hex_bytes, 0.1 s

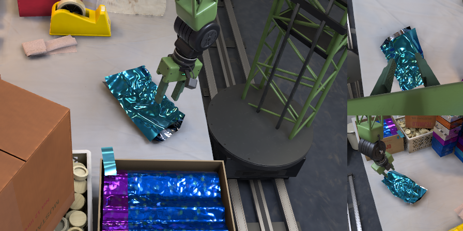R 101 965 927, -21 97 -13, -83 -24 -51, 48. Base. Camera 1821, 9 74 67, 99 -13 0

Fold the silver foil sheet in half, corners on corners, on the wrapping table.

8118007FE84380A7E5440800800800
